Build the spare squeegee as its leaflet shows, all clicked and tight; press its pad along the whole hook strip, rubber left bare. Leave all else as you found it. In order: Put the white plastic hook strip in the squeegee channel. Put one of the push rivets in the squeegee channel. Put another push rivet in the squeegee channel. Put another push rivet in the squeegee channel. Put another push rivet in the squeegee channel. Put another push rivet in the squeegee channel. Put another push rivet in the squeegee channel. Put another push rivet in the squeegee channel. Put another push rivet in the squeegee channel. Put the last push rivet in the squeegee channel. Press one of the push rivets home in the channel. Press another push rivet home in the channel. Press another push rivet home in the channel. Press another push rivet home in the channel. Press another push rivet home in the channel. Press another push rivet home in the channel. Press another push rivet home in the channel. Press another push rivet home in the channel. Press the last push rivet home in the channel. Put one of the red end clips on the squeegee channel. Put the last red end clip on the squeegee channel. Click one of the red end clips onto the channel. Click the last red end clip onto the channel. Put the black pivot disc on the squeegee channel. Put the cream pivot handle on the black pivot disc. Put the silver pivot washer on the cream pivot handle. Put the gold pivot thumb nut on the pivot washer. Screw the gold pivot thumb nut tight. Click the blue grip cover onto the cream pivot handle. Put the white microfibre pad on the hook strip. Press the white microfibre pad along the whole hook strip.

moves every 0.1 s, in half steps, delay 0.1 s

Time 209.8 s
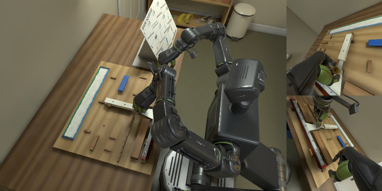C553 R538716454501600499405500470018t515524624i516570625m506543574r490540566l479539560e611694512 L507721400500600501573499569017t514476624i515431626m506456574r490460566l478461560e530660342

L504496498499426498500e531484560
L501498497499454498500e522490540
L499498498500480500500
hold
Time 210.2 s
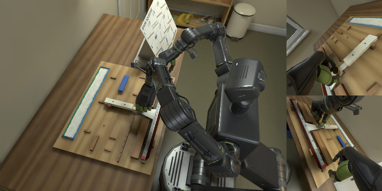C553 R538716454501600499405500470018t515524624i516570625m506543574r490540566l479539560e611694512 L507721400500600500542500591017t514476624i515431626m506456574r490460566l478461560e535657351

hold
hold
Lt501494500i500506500
hold
L501500497i500506500
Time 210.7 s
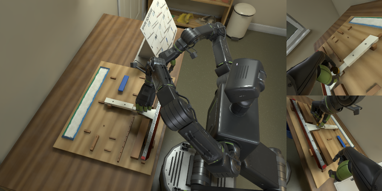C553 R538716454501600499405500470018t515524624i516570625m506543574r490540566l479539560e611694512 L507721400500600500542500591014t515474625i515433626m506456574r490460566l478461560e535657351

Lt500499499i500503499
Lt501493498i501508498m500500499r500500499l501500499
Lt501488497i502512496m500500497r500500497l501500497
Lt501484496i502515496
Lm500500497r500500497l501500497
L501498497500512500500m500500497r500500497l501499497
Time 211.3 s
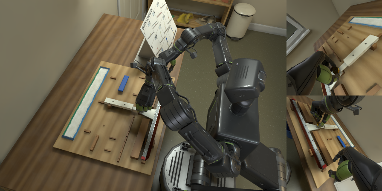C553 R538716454501600499405500470018t515524624i516570625m506543574r490540566l479539560e611694512 L507721400500600500542500591011t515472624i515437625m507456571r490460563l479461557e534657351

L501498497500532500500m500500497
L499496498501558502500m500500497r500500497l500500498
L497498499501586502500m500500497l500500498e497488440
L499498498500602500500m500500497r500499497l500500498
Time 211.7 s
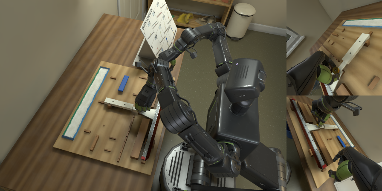C553 R538716455501600499405500470018t515524624i516570625m506543574r490540566l479539560e611694512 L507721400500600500562500578010t516472624i515437626m507456568r490460560l479460554e534656346

L500498500500606500500
L500498500500606500500m500500497r500499498l500499499e477518405
L500498500502606499500
L502498499502606499500e473544400
